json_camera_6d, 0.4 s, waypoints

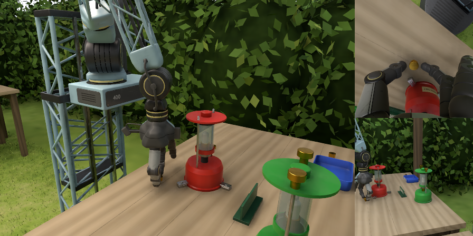R -57 169 750, -1 95 31, 12 -31 94, 36, tips 0 -31 176, 30 117 164, 0 29 178, -30 117 163. Camera 426, 0 -95 -31
{"arm": {"position": [-0.057, 0.169, 0.750], "rotation": [-0.993, -0.043, 0.110, 0.118, -0.312, 0.943], "gripper": 0.036, "thumb": [0.000, -0.031, 0.176], "index": [0.030, 0.117, 0.164], "middle": [0.000, 0.029, 0.178], "ring": [-0.030, 0.117, 0.163]}}

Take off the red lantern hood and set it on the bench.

{"arm": {"position": [-0.057, 0.143, 0.742], "rotation": [-0.993, -0.042, 0.111, 0.118, -0.311, 0.943], "gripper": 0.036, "thumb": [0.000, -0.031, 0.176], "index": [0.030, 0.125, 0.157], "middle": [0.000, 0.029, 0.178], "ring": [-0.030, 0.124, 0.158]}}
